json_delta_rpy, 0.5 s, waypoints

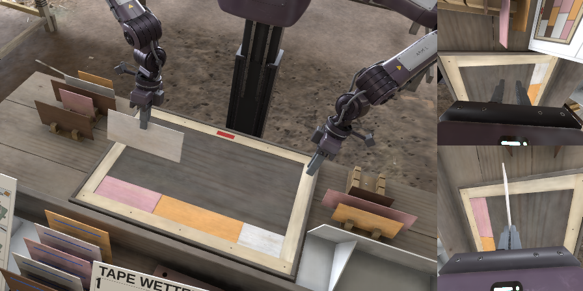R 453 -203 130, 24 0 -97, -97 1 -24, 2. L 427 282 134, 28 -20 -94, 96 -1 29, 24. Base. Camera 1226 204 979, -67 -16 -73, -32 94 9

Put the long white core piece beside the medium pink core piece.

{"right": {"position": {"x": 53.7, "y": 41.5, "z": -11.9}, "rotation": {"roll": -0.4, "pitch": -15.4, "yaw": 0.0}, "grip": 0.00}, "left": {"position": {"x": -38.9, "y": 94.9, "z": 11.0}, "rotation": {"roll": 1.5, "pitch": 10.7, "yaw": 0.4}}, "base": {"forward": 0.2, "left": 0.3, "turn_left": 0.0}}
